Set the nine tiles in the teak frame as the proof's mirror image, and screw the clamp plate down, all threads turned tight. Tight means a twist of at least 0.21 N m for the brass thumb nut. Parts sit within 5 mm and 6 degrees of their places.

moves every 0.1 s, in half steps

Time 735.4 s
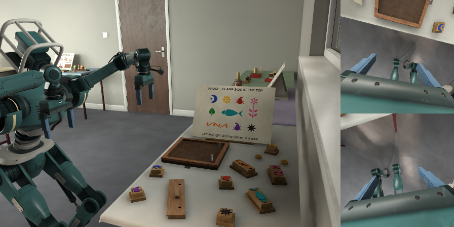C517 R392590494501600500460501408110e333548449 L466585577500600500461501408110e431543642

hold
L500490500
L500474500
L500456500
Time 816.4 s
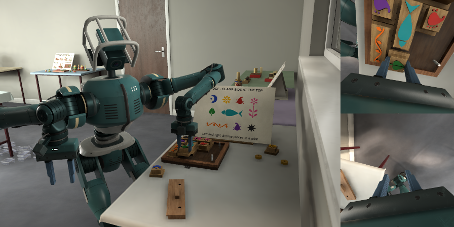C517 R412609435500600500401500490046e346567467 L510635541500600500592500461039e553558598

L506508498
L502510498
L500510500
L500510500
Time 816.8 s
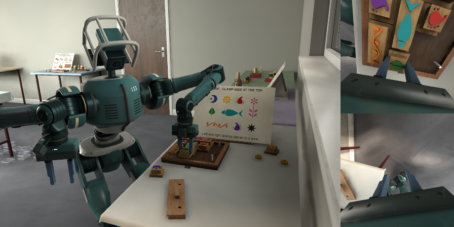C517 R412609435500600500401500490046e346567467 L511638541500600500592500462039e554559598

L500510500
L500512500
L500510500
L498508500
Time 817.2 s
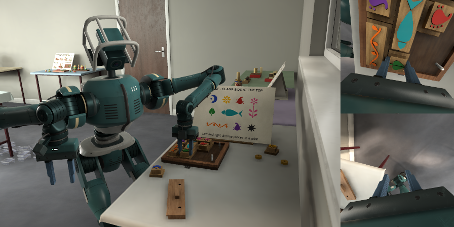C517 R412609435500600500401500490046e346567467 L511640541500600500592500462039e554561597

L496506502
L498506502
hold
hold
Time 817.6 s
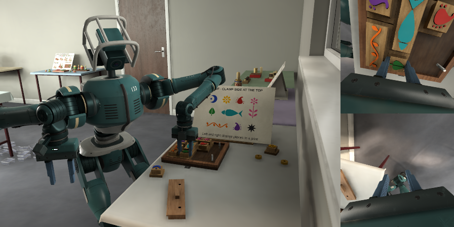C517 R412609435500600500401500490046e346567467 L511641541500600500592500461039e554561597

L500500500500500500510
L500500500500500500507
hold
hold
hold
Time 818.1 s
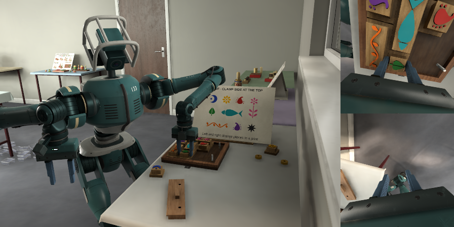C517 R412609435500600500401500490046e346567467 L511641541500600500592500461046e554561597

L500492500
L500482500
L500470500
L498460498500500500508
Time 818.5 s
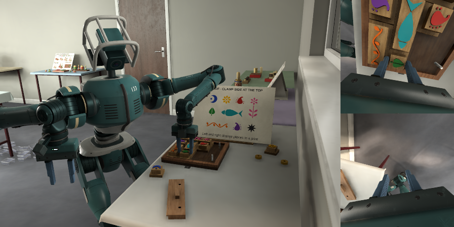C517 R412609435500600500401500490046e346567467 L511637541500600500592500462046e554560598

L486456488e494472492
L468454472500498500500e488462462
L446464450500492500500e481462422
L427480433500484500500e469466390
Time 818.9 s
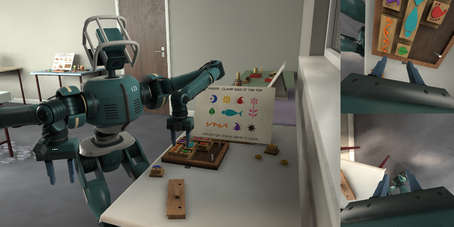C517 R412609435500600500401500490046e346567467 L504628535500600500593500464054e551553589

L417494425500480500500e459474378
L415502425500478502500e449482382
L421516429500480502500
L429528435500486500500
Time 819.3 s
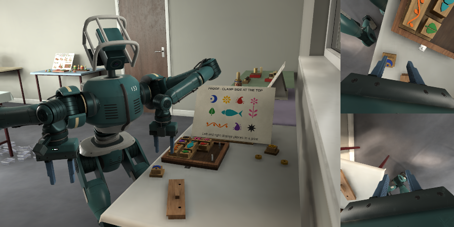C517 R412609435500600500401500490046e346567467 L486628519500600501598500479054e540548563

L450536456498492500500
L476538478
L494528492
L498516498
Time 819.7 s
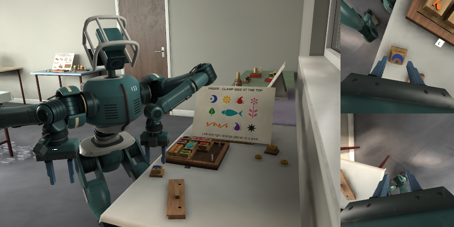C517 R412609435500600500401500490046e346567467 L479636512500600500598500482054e535552553

hold
hold
hold
L504512500
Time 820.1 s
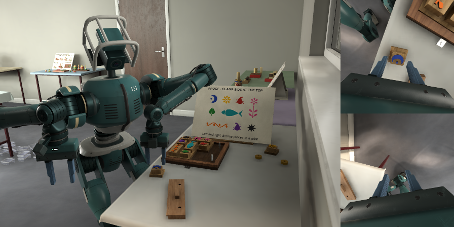C517 R412609435500600500401500490046e346567467 L479636512500600500598500482054e535553553

L504524498
L502532498
L500534500
L500526500
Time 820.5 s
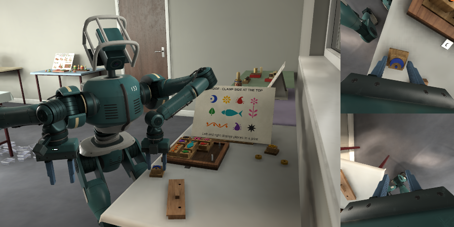C517 R412609435500600500401500490046e346567467 L479643512500600500598500482054e535556551

L500516500
L500508500
hold
hold
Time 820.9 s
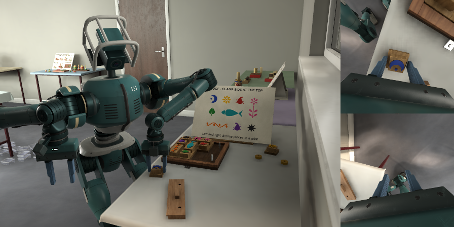C517 R412609435500600500401500490046e346567467 L479645512500600500598500482054e535557551

L500500500500500500475
hold
hold
hold
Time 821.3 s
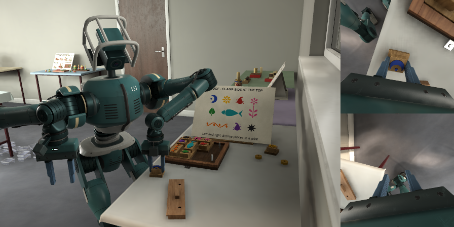C517 R412609435500600500401500490046e346567467 L479645512500600500598500482039e535557551

hold
hold
L500486500
L502468500
L506448502
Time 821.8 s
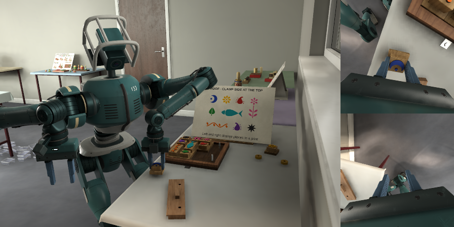C517 R412609435500600500401500490046e346567467 L480640512500600500598500482039e535556552

L516434508502502500500e512462534
L546436522502508500500e529464562
L576448539500512500500
L594470547500514500500
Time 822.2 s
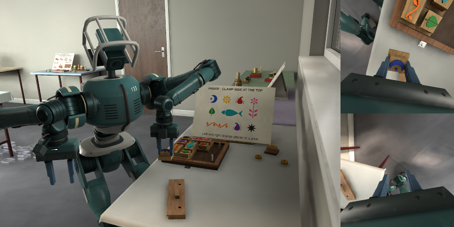C517 R412609435500600500401500490046e346567467 L492628518500600499597500476039e541549565

L600490551500516500500
L602500551500518500500
L602504551500518498500e531522604
L596514549502512498500e523526596
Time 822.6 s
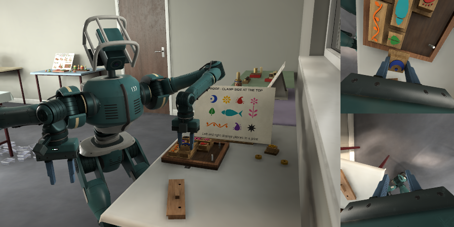C517 R412609435500600500401500490046e346567467 L514628530500600499593500464039e551554589

L586524543502508500500e515530582
L558532529
L530532514500502498500
L510524504
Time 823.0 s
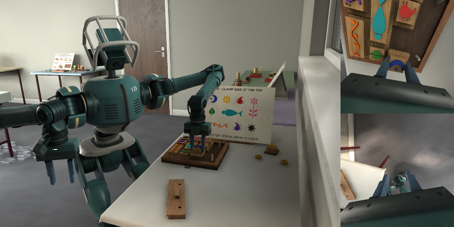C517 R412609435500600500401500490046e346567467 L524634535500600500592500461039e554560601

L502512500
L500504500
hold
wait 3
L498510502
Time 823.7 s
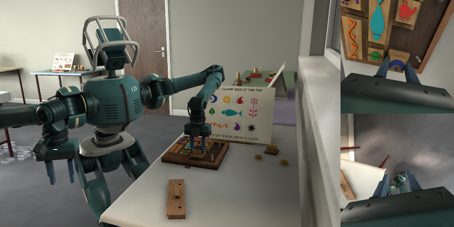C517 R412609435500600500401500490046e346567467 L524635535500600500592500461039e554560601

L496522506500498500500
L498524504
L500522500
L496516498
